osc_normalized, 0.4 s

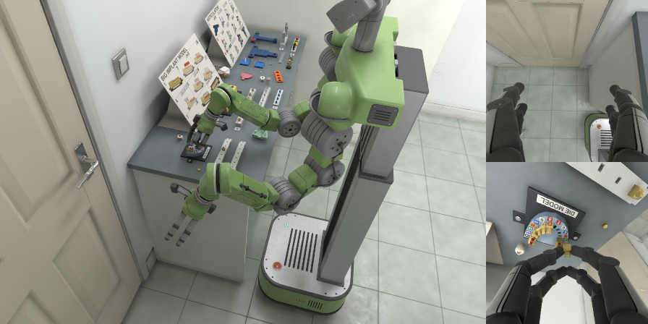R 578 34 82, 45 22 -87, -44 90 0, 7, tips 18 -11 146, 18 12 147, -18 4 146, -18 -6 145. L 443 460 180, 46 0 -89, 0 -100 0, 126, tips 18 74 147, 18 -74 147, -18 -74 147, -18 74 147. Base. Camera 134 1037 1085, 16 -68 -71, -97 -26 3

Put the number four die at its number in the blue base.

[0.045, 0.015, -0.042, -0.001, 0.003, -0.070, 1.00, 0.000, 0.000, 0.000, 0.000, 0.000, 0.000, 0.000, 0.000, 0.000, 0.000, 0.000, 0.000, 0.000, 0.000, 0.000, 0.000, 0.000, 0.000, -1.00, 0.000, 0.000, 0.000, 0.000, 0.000, 0.000, 0.000, 0.000, 0.000, 0.000, 0.000, 0.000, 0.000, 0.000, 0.000]
